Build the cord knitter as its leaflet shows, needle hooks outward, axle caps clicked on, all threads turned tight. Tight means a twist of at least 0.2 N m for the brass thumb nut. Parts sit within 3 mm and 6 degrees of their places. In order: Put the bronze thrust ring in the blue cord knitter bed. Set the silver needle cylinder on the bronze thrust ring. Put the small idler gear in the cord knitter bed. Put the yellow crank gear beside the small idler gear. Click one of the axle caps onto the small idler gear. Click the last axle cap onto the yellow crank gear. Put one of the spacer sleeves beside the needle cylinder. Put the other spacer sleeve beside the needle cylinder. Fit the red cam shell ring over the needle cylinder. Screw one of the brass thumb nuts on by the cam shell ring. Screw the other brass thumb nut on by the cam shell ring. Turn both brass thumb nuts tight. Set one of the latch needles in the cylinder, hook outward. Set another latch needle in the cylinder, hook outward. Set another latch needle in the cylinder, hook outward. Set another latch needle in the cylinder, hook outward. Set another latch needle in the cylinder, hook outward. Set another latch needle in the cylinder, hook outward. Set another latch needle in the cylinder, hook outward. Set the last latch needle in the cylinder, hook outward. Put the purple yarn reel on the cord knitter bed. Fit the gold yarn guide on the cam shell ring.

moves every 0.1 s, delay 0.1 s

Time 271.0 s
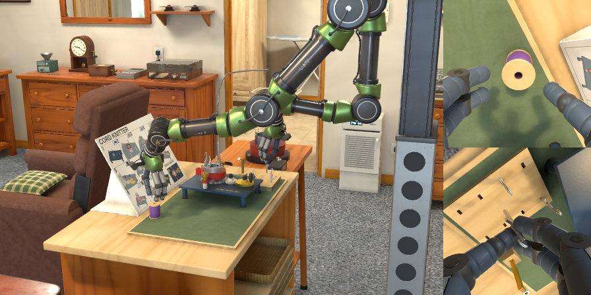C516 R539670797472596489435473429000t500493645i512505647m488503646e628617777 L441675720502600497442503582052t500535646i512466647m488466647e531596687

R434470477499431499500
R434469477500430499500
R434469476500429499500
R433469476500429500500
R433469476500430500500
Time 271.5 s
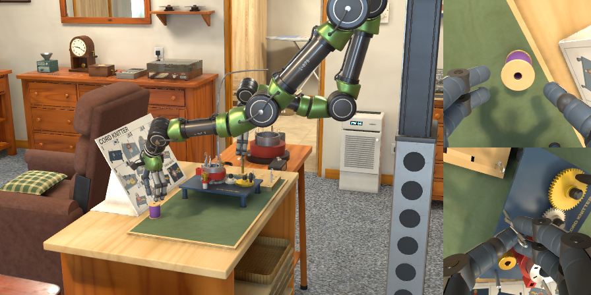C516 R514659788494595471516472405000t500493645i512505647m488503646e605614779 L441676720502600497442503582052t500535646i512466647m488466647e532596687

R437471477500434500500
R443476479500440500500
R458490484500454500500
R473504490500469501500
R487510495
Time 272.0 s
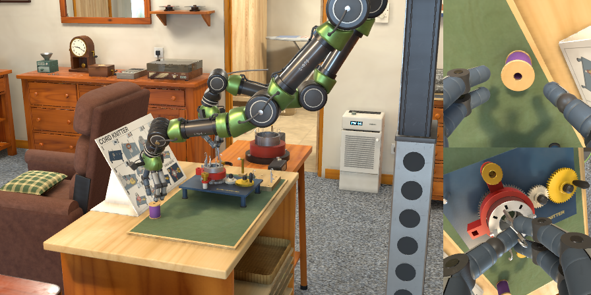C516 R489649779520595477583471453000t500493645i512505647m488503646e578603779 L441676720502600497442503582052t500535646i512466647m488466647e532596687

hold
hold
hold
hold
hold
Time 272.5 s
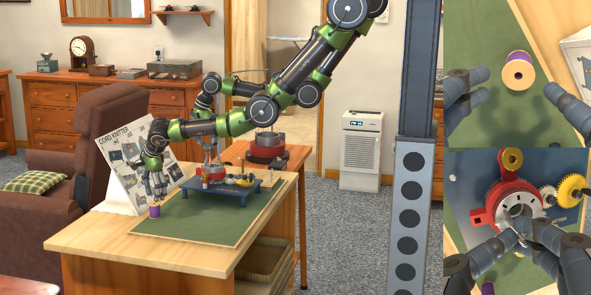C516 R487652778521595479588472461000t500493645i512505647m488503646e577602779 L441676720502600497442503582052t500535646i512466647m488466647e532596687

R503503501
R504506501i500494497
R504508501
R503508501
R502507501
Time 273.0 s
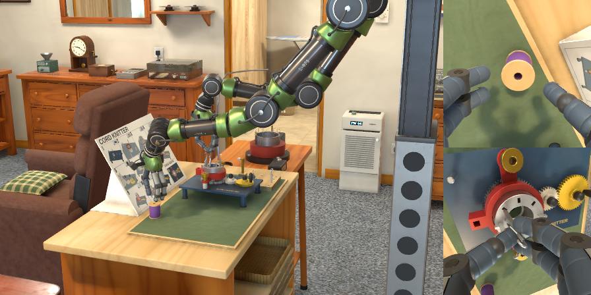C516 R487654779521595479588472461000t500493645i512505646m488503646e577603779 L441676720502600497442503582052t500535646i512466647m488466647e532596687

R501506500
R501504500
R501502500
hold
hold
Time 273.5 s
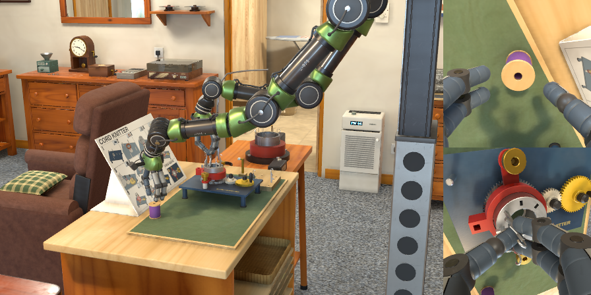C516 R487656779521595479588472461000t500493645i512505646m488503646e577603779 L441676720502600497442503582052t500535646i512466647m488466647e532596687

hold
hold
R502499500
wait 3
R502504501500496500500
R502508501500493500500
R501513500500490500500
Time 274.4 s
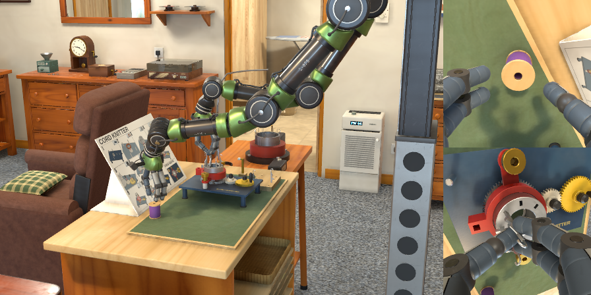C516 R487656779521595479588472461000t500493645i512505646m488503646e578603779 L441676720502600497442503582052t500535646i512466647m488466647e532596687

R501513500500490500500
R501512500
R501508500500495500500
hold
R500501499500498500500t500503499i500496498
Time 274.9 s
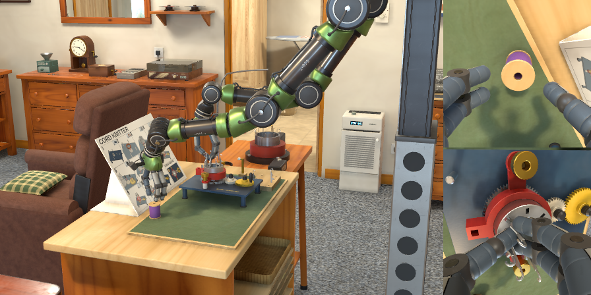C516 R487661779524595482591472471000t500493645i512505646m488503646e577602779 L441676720502600497442503582052t500535646i512466647m488466647e532596687

Rt500501500i500499500m500499500
Rt500499500i500501500m500501500
Rt500498500i500502500m500502500
Rt500497500i500503500m500504500
Rt500496500i500504500m500505500
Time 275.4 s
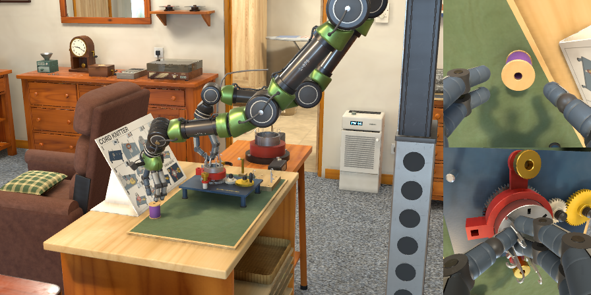C516 R487661778524595482592471473000t500491645i512507647m488504646e577602779 L441676720502600497442503582052t500535646i512466647m488466647e532596687

Rt500494500i500507500m500508501
Rm500507501
hold
Rm500503500
hold
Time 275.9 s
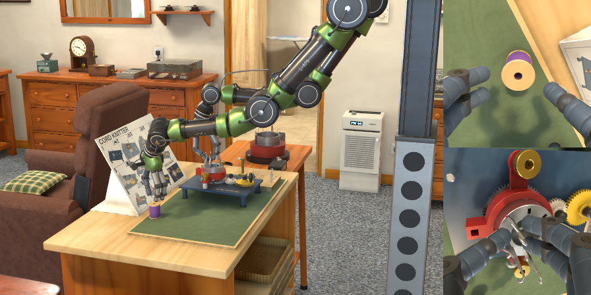C516 R487661778524595482592471473011t500485645i512514647m488513647e577602779 L441676720502600497442503582052t500535646i512466647m488466647e532596687

hold
R501493500
R501486500
R501474500
R503468501500503500500
R515475504499520500500
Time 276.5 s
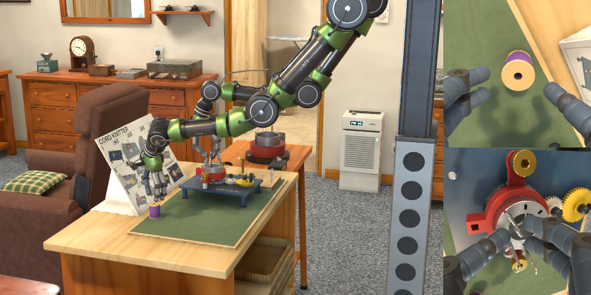C516 R487656778524595482592472472012t500485645i512514647m488514646e577602779 L441676720502600497442503582052t500535646i512466647m488466647e532596687

R528488508498541500500
R541504511497560501500
R547514513498571501500
R551522514498576501500t500501500
R555527514498578501500
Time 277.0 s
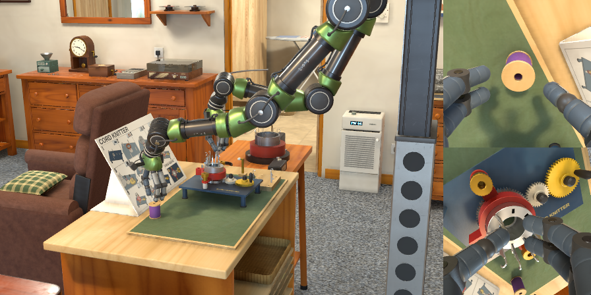C516 R497653781507595469561472426013t500484645i512514647m488514646e587608779 L441676720502600497442503582052t500535646i512466647m488466647e532596687

R551525513499578502500
R550523513500578503500
R549523512500578503500
R548523511501577503500
R545521511500572505500
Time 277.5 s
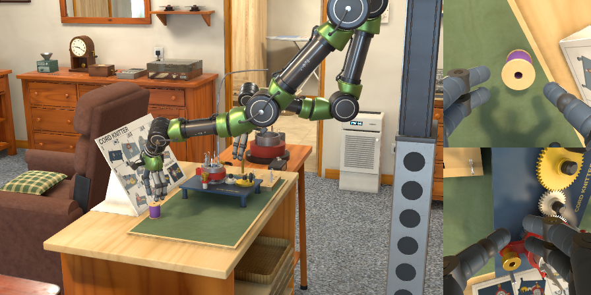C516 R516664785474594477468469410012t500485645i512514647m488514646e609615778 L441676720502600497442503582052t500535646i512466647m488466647e532596687

R540519509501564507500
R530519507501546503500
R518518505500529498500
R509513503500514496500
hold
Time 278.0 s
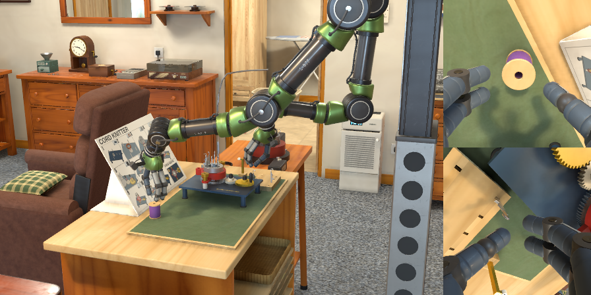C516 R528672789463593501419468451012t500485645i512514647m488514646e622616777 L441675720502600497442503582052t500535646i512466647m488466647e531596687

R501503500500502498500
hold
hold
hold
R501505500
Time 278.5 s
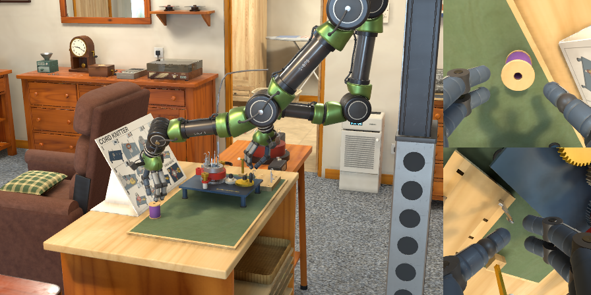C516 R529673789465594503417470453012t500485645i512514647m488514646e620616777 L441675720502600497442503582052t500535646i512466647m488466647e532596687

R501511500
R501518500
R501520500
R501519500
R501516500
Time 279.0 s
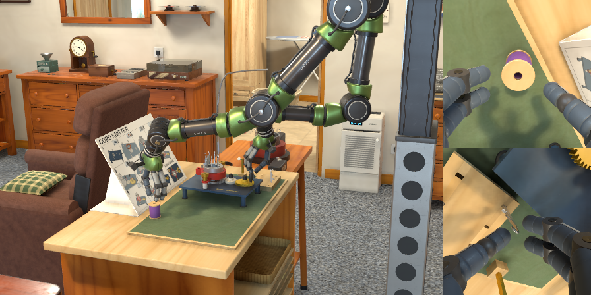C516 R528678789465594503417470453012t500485645i512514647m488514646e620616777 L441676720502600497442503582052t500535646i512466647m488466647e531596687

R501512500
R501508500
hold
R501502500
hold
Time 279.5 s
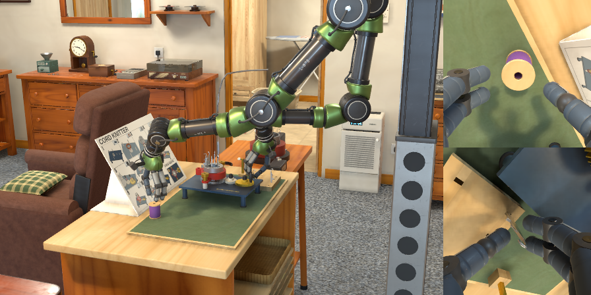C516 R528682789465594502417470453012t500485645i512514647m488514646e620616777 L441676720502600497442503582052t500535646i512466647m488466647e532596687

Rt500504500i500495500m500496500
Rm500495500
Rt500504500i500494500
Rt500504500i500494500m500495500
Rt500504500i500495500m500495500
Rt500504500m500495500
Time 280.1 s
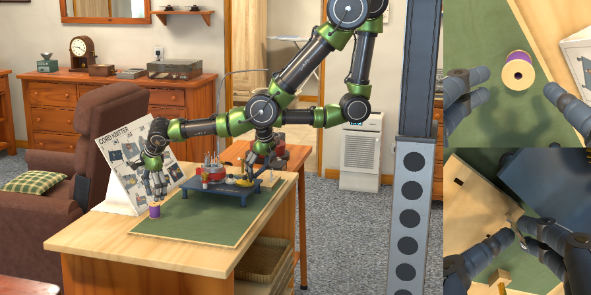C516 R528682789465594502417470453002t500489645i512508647m488509647e620616777 L441676720502600497442503582052t500535646i512466647m488466647e531596687

Rt500501500i500498499m500499500
Rt500503498i500495498m500498499
Rt500504497m500498498
Rt500505498i500494498m500497499
Rm500498499
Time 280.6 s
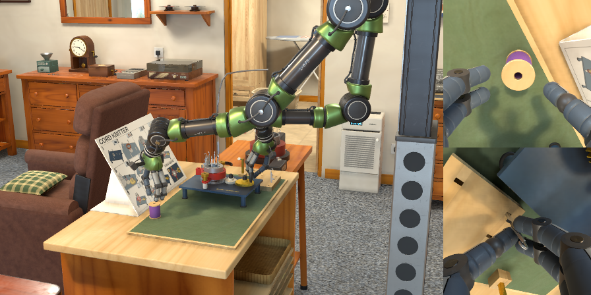C516 R528682789465594502417470453000t500493644i512505647m488504645e620616777 L441676720502600497442503582052t500535646i512466647m488466647e531596687

hold
hold
hold
R501496500
R501491500
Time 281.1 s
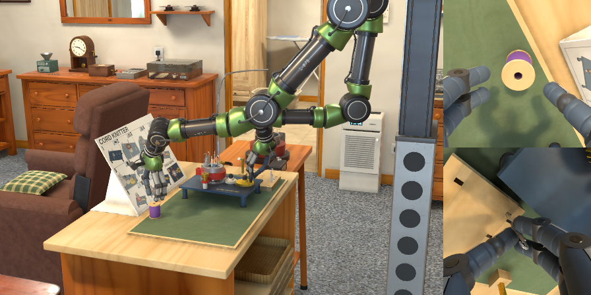C516 R528682789465594502417470453000t500493645i512505647m488504645e620616777 L441676720502600497442503582052t500535646i512466647m488466647e531596687

R501484500
R501479500
R500471500500499500500
R499465499500497501500
R495461499500493503500
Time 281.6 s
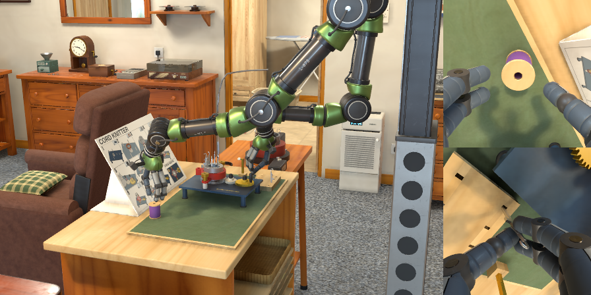C516 R528677789465594502417470453000t500493645i512505647m488504645e620616777 L441676720502600497442503582052t500535646i512466647m488466647e531596687

R492461498501489506500
R487465497501483507500
R482469495501476506500
R471473493500465500500
R459475491499453495500
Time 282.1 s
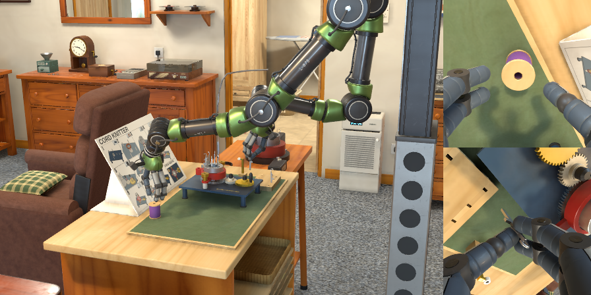C516 R524663788459591497427465440000t500493645i512505647m488504645e620616777 L441676720502600497442503582052t500535646i512466647m488466647e531596687

R448477489499442493500
R441478487500433494500
R439478486500430496500
R441480486500432498500
R453486490499444499500
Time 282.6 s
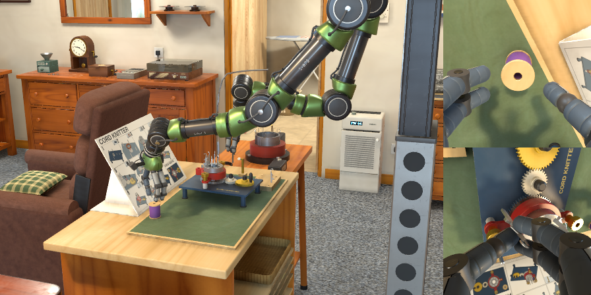C516 R505654783478593471484467407000t500493645i512505647m488504645e600613778 L441676720502600497442503582052t500535646i512466647m488466647e531596687

R466494493499458500500
R481499496500475500500
R492501498
hold
R501500500500499501500
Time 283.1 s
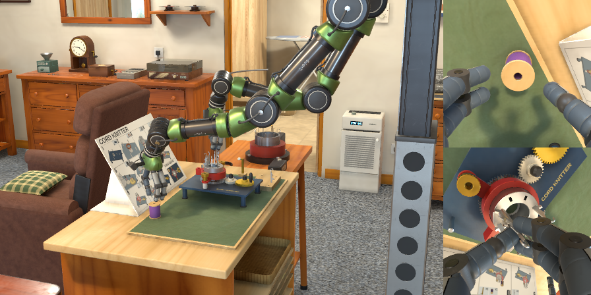C516 R492652780498593464536467413000t500493645i512505647m488504645e585607779 L441676720502600497442503582052t500535646i512466647m488466647e532596687

hold
hold
R498501500500488500500
R496503500500477500500
R495504500500476500500
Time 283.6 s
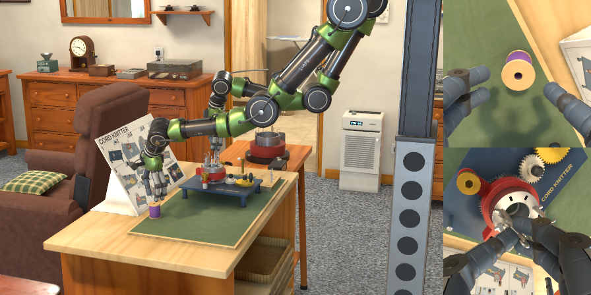C516 R492652780500593464540467415000t500493645i512505647m488504645e584606780 L441676720502600497442503582052t500535646i512466647m488466647e532596687

R497505500
R500507500t500502500i500493497
R501508499
R502510499
R502511499
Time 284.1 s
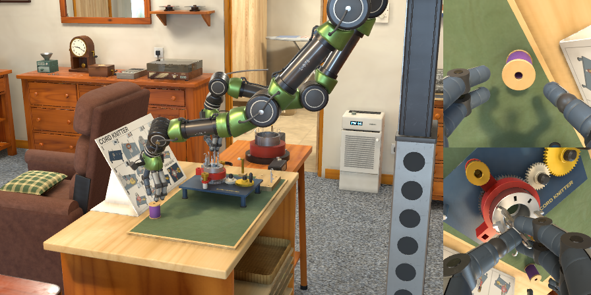C516 R490653780506593464555467423000t500497643i512506647m488505646e582605780 L441675720502600497442503582052t500535646i512466647m488466647e532596687

R502511499t500498501
Rt500499500i500493497
hold
hold
hold
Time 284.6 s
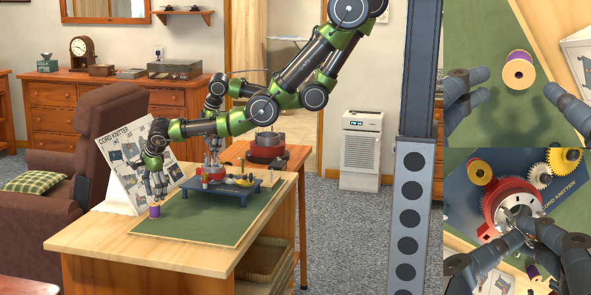C516 R490654780506593464555467423000t500499641i512508648m488505646e582605780 L441675720502600497442503582052t500535646i512466647m488466647e531596687

hold
R504504498
R503500498
R503496498
R503493499
hold
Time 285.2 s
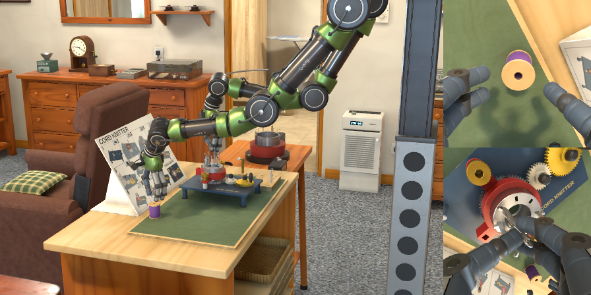C516 R490653780507593464555467423000t500496643i512507648m488505646e583606780 L441676720502600497442503582052t500535646i512466647m488466647e532596687

R502495499t500501500i500495498
hold
hold
hold
hold
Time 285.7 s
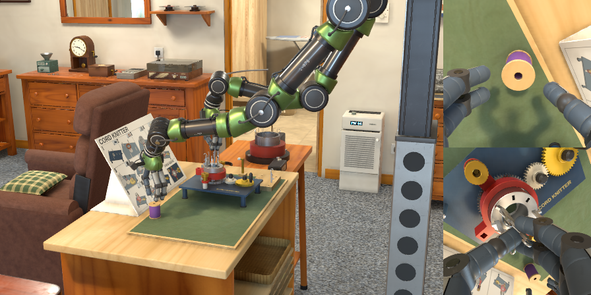C516 R491652779506593464555467423000t500496643i512506647m488504646e583606780 L441675720502600497442503582052t500535646i512466647m488466647e532596687

R500503501
R499506501
R500508501
R500507500t500502499i500496499
R501508500
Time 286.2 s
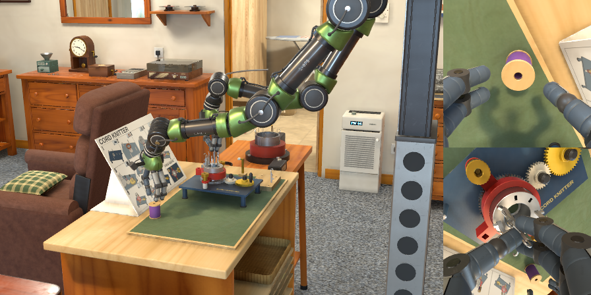C516 R490653780506593464555467423000t500498642i512508648m488504646e582605780 L441675720502600497442503582052t500535646i512466647m488466647e532596687

R501509500
hold
R502508499i500493497
hold
hold
R503503499
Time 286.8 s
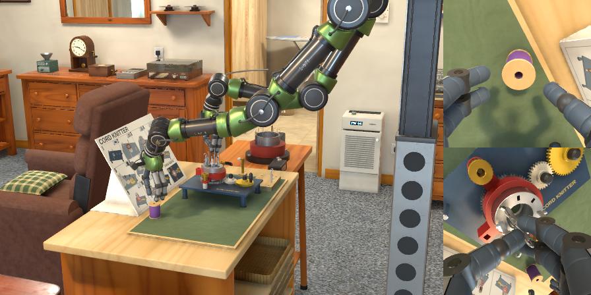C516 R490654780506593464555467423000t500500640i512509648m488505646e582605780 L441675720502600497442503582052t500535646i512466647m488466647e531596687

R503499499
R502495498
R502493499
R502493499
hold
hold
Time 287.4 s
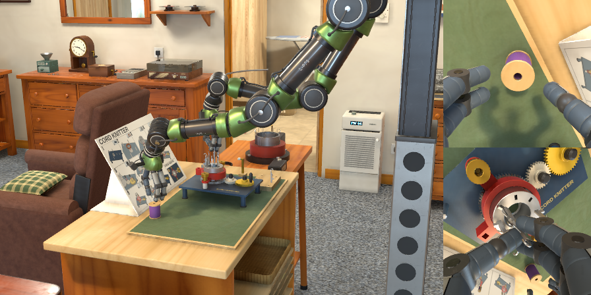C516 R490652780506593464555467423000t500497642i512507648m488504646e582605780 L441676720502600497442503582052t500535646i512466647m488466647e532596687

hold
Ri500495498
hold
L501497500
L501489500
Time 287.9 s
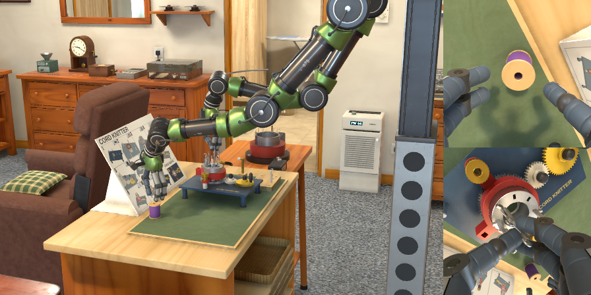C516 R490652780506593464555467423000t500497642i512507648m488504646e582605780 L441676720502600497442503582052t500535646i512466647m488466647e532596687

L502478501500500502500
L506465503501501509500
L510455505502503519500
L521450512501508527500
L537452523497515532500
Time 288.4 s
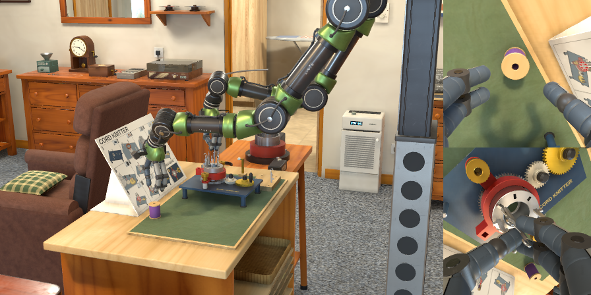C516 R490652780506593464555467423000t500497642i512507648m488504646e582605780 L442665721491600499444496583052t500535646i512466647m488466647e538601686

L553459535491522534500
L564471545486527533500
L570480550483530531500
L572487552482531529500
L572489552481532528500
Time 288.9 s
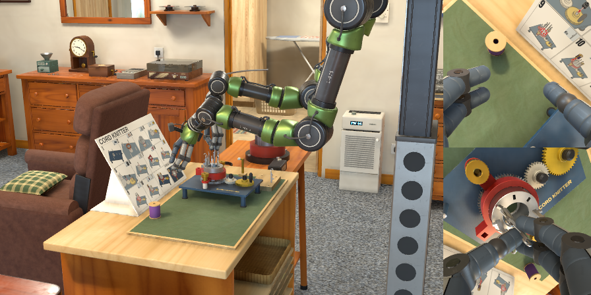C516 R490652780506593464555467423000t500497642i512507648m488504646e582605780 L464652737447584496480492598052t500535646i512466647m488466647e574615681

L572491551481533528500
L572491550481534527500
L572491550482535527500
L572491550483535527500
L571491550484535528500
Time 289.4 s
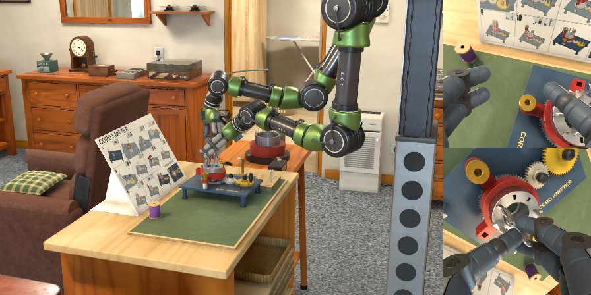C516 R490652780506593464555467423000t500497642i512507648m488504646e582605780 L491648756420560508523517596052t500535646i512466647m488466647e590617672

L566497546485533526500
L557509540485529521500
L543521530487522515500
L527529519490514508500
L514527509494507503500
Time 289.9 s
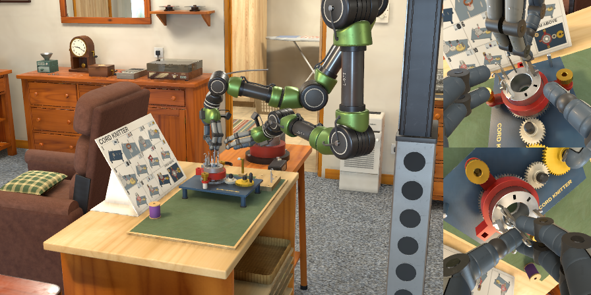C516 R490652780506593464555467423000t500497642i512507648m488504646e582605780 L510650771413541528545542579052t500535646i512466647m488466647e593616666

L506518504
hold
hold
hold
L501500499
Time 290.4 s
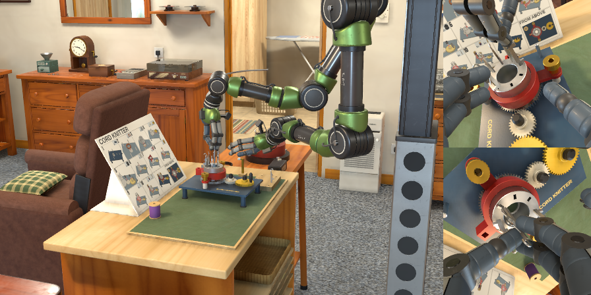C516 R490652780506593464555467423000t500497642i512507648m488504646e582605780 L512656772414541530548545575052t500535646i512466647m488466647e593616666

hold
R500501500
R500504502
R499507503
R500507502
R500507501
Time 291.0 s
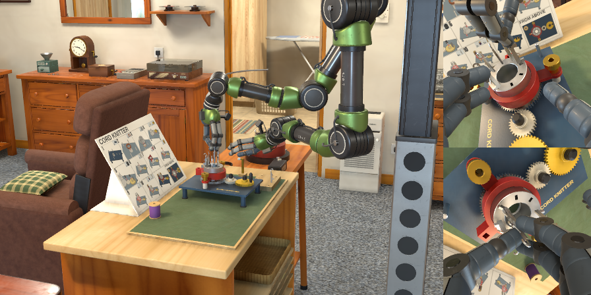C516 R490653780506593464555467423000t500497642i512508648m488504646e582605780 L512656772414541530548545575052t500535646i512466647m488466647e593616666

R501508500
R501509500
hold
hold
hold
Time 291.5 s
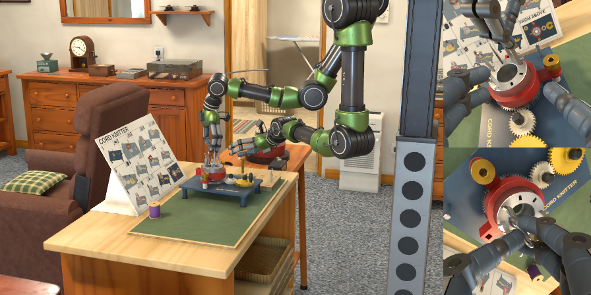C516 R489654781506593464555467423000t500500640i512510648m488505646e581605781 L512656772414541530548545575052t500535646i512466647m488466647e593616666

R502503499
R503499499
R503495499
R502492499
hold
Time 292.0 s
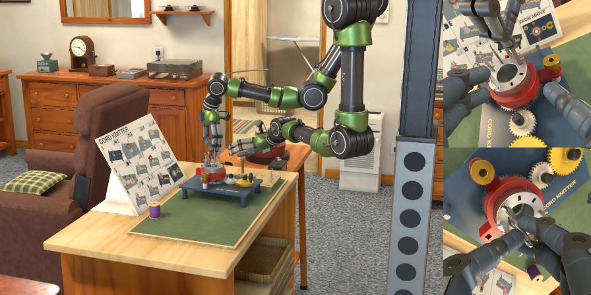C516 R490653781506593464555467423000t500498642i512508648m488505646e582605780 L512656772414541530548545575052t500535646i512466647m488466647e593616666

R501494499
hold
hold
hold
R501499500
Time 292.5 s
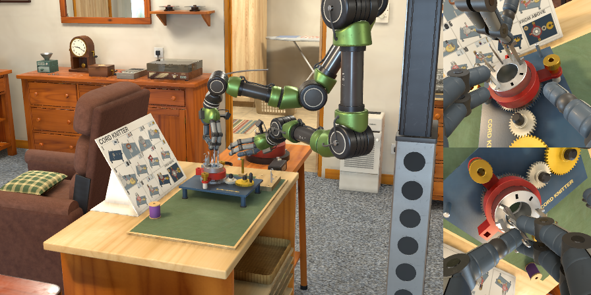C516 R490652780506593464555467423000t500497642i512508648m488504646e581605780 L512656772414541530548545575052t500535646i512466647m488466647e593616666

R501500500500499501500
R502502500501496504500
R502505499503494507500
R502507499503494507500
R501508499502496505500
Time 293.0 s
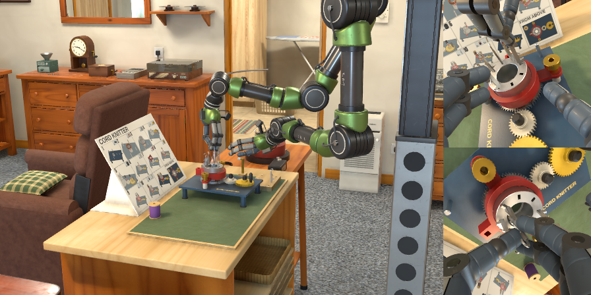C516 R490653780503594466560471425000t500497642i512508648m488504646e584606780 L512656772414541530548545575052t500535646i512466647m488466647e593616666

R501507500
R501508500
hold
hold
hold
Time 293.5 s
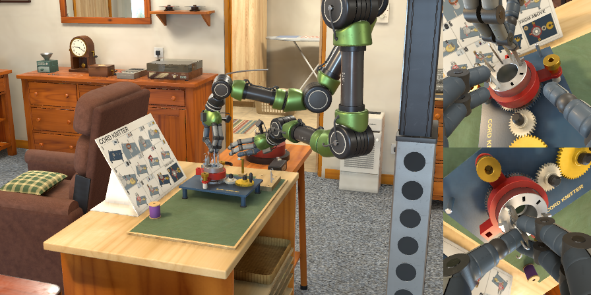C516 R490655781502594467562473426000t500498642i512508648m488504646e585607780 L512656772414541530548545575052t500535646i512466647m488466647e593616666

R501500499
R501496499
R501492499
R501489499
hold
hold
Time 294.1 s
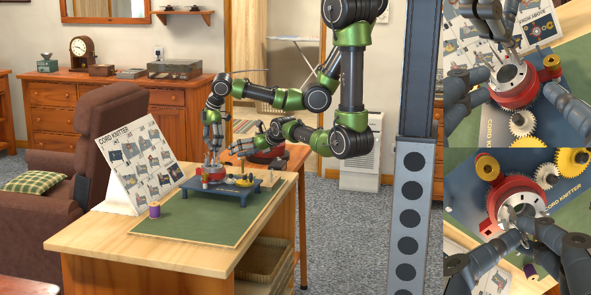C516 R490652780502594467562473426000t500497642i512508648m488504646e585607780 L512656772414541530548545575052t500535646i512466647m488466647e593616666

hold
R501498500
hold
hold
R501502499502499504500
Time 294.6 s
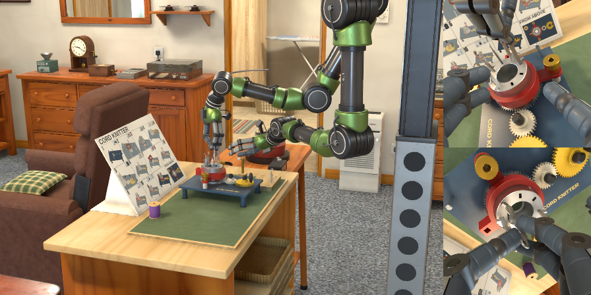C516 R490652780502594467562473426000t500497642i512508648m488504646e585607780 L512656772414541530548545575052t500535646i512466647m488466647e593616666

R501505498503498508500
R502507498
R502507499502499505500
R501506500
R501507500
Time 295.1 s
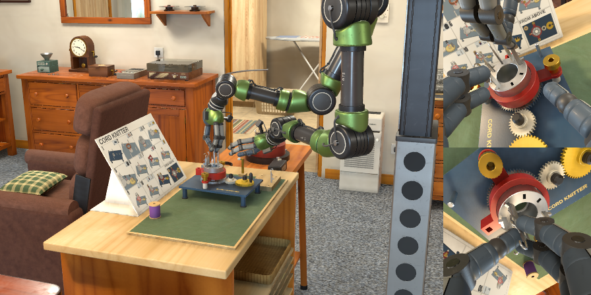C516 R490654780496595470565479427000t500497642i512508648m488504646e589609779 L512656772414541530548545575052t500535646i512466647m488466647e593616666

hold
hold
hold
R501499499
R501496499
R501492499
